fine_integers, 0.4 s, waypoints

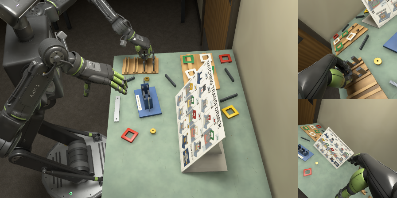R 287 -400 499, 0 0 -100, 100 0 0, 96, tips 15 -12 123, 21 106 124, 4 106 125, -13 107 122, -28 104 102. L 506 174 73, 0 0 -100, -97 23 0, 4, tips 15 -38 125, 24 -57 126, 6 -57 126, -10 -41 65, -21 -39 60. Base. Camera 321 -1084 1234, 10 63 -77, 97 -22 -6
28696,-40019,49933,-22200,-22200,-4,9600,1496,-1202,12307,2111,10563,12425,395,10632,12533,-1254,10667,12163,-2815,10435,10223,50640,17416,7325,19403,-24643,14,400,1463,-3806,12488,2362,-5700,12586,609,-5712,12574,-973,-4068,6544,-2143,-3896,5964,0,0,0

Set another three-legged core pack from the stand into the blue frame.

28716,-40012,49933,-22193,-22194,-15,9600,1492,-1200,12307,2112,10562,12425,393,10631,12533,-1256,10666,12164,-2816,10434,10224,50702,17449,8271,19402,-24642,11,0,1763,-6206,11488,2162,-4700,12086,559,-4512,11953,-971,-4073,6115,-2001,-3955,5551,1,-2,-3
